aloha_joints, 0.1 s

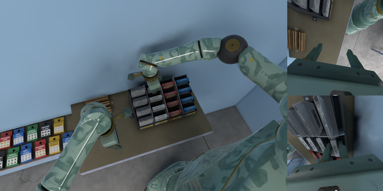R joints 98 -2 -124 61 -96 86 -43, 510 -33 115, -4 -16 -99, 97 -25 0, 23. L joints 66 59 -64 122 123 -113 -8, 374 236 190, -3 -16 -99, -97 24 -1, 80. Torso joints 445. Base. Camera 157 265 869, 40 -28 -87, -53 -85 3
[1.149, 1.036, -1.109, 2.127, 2.150, -1.968, -0.140, 0.72, 1.717, -0.041, -2.159, 1.070, -1.669, 1.508, -0.752, 0.21, 0.445, 0.000, 0.000, 0.000]

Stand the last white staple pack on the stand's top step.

[1.148, 1.036, -1.109, 2.126, 2.149, -1.968, -0.141, 0.72, 1.730, -0.038, -2.156, 1.078, -1.665, 1.516, -0.754, 0.21, 0.445, 0.000, 0.000, 0.000]
